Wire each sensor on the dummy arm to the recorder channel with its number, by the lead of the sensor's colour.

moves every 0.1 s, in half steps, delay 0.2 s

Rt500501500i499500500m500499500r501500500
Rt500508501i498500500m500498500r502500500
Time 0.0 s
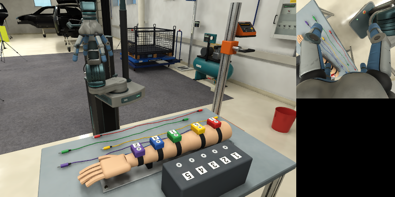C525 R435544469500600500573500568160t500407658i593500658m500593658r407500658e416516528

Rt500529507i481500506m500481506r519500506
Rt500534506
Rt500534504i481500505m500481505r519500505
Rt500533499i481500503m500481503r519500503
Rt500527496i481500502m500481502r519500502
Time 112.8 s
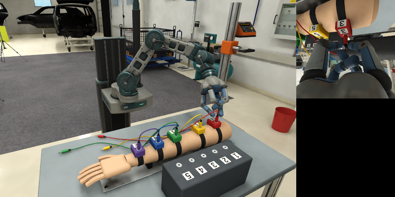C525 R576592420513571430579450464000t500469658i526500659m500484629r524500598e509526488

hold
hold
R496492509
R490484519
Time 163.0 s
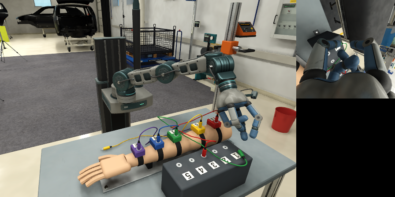C525 R579590375515572433424465445000t500468660i531500658m500484629r523500598e523562462

R499514506510562443500e499512504
R501514504508562443500e499506504
R499514504511564445500e501508506
R501516506511562445500e505510505
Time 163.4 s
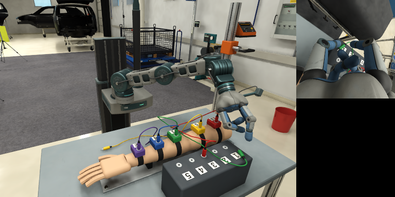C525 R579593376514571431402500480000t500468660i531500658m500484629r523500598e523564463

R503516503509560445500e503508503
R500512502508552451500e504504501
R498510502506542462500e502500502
R500510500504530472500e502498500
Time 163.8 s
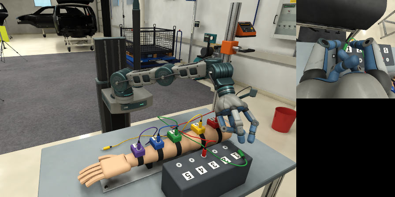C525 R579596377512571430410537522000t500468660i531500658m500484629r523500598e523565463

R500506500502522481500e504500501
R498506500502512489500
R500504502501506496500
R500502500502502498500
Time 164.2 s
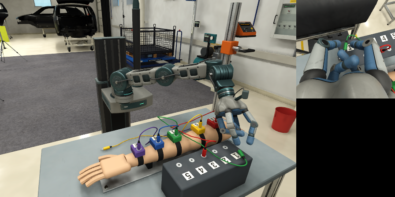C525 R579597377511571430422549538000t500468660i531500658m500484629r523500598e524566464

hold
hold
hold
hold
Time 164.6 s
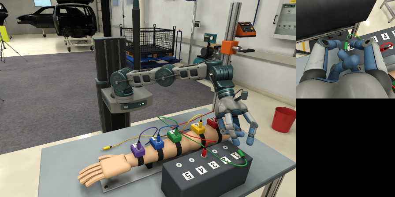C525 R579598377511571430422550539000t500468660i531500658m500484629r523500598e524566463

R500508492
R501518485500502500500
R501528484
R504530489500502500500
R500528492
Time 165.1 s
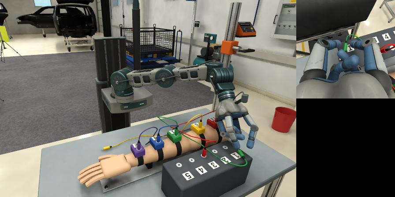C525 R579601375510571430423550539000t500468660i531500658m500484629r523500598e525568462

R500524498
R500516500e494500499
R500508500e494490499
hold
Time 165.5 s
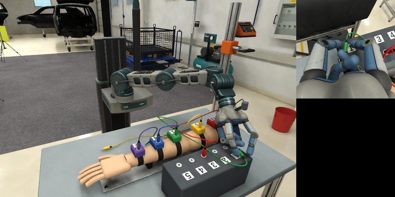C525 R579606374509571430423550540000t500468660i531500658m500484629r523500598e524570462

Rm500498498
hold
R500500500
Rm500498498
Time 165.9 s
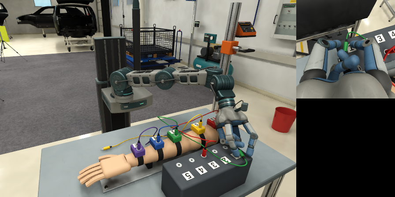C525 R580606374510571430423550540000t500468660i531500658m500484628r523500598e524569462

Rt500516498i493500501
Rm500499499
Ri493500501
R498504500t500514496i492500500
Rt500516494i491500499
Rt500518492
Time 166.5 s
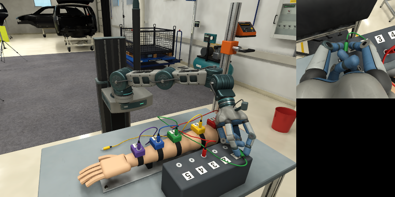C525 R580606374510570430423550539000t500480659i523500659m500484629r523500598e523569462

Rt500518490i489500497
Rt500518489i488500497
Rt500517488i487500495
Ri485500494
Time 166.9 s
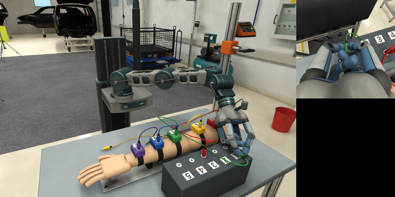C525 R580605374510570430423551539000t500485658i520500660m500485629r523500598e523569462

Rt500515489i483500492
Rt500515491
Rt500514493
Rt500514495i483500492
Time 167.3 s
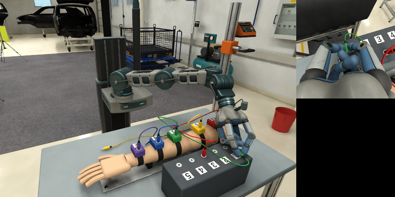C525 R579605373510570430423550540000t500485656i520500659m500485628r524500598e523569462

Rt500514497e496482499
Re490460500
Re490452500
Re490454502
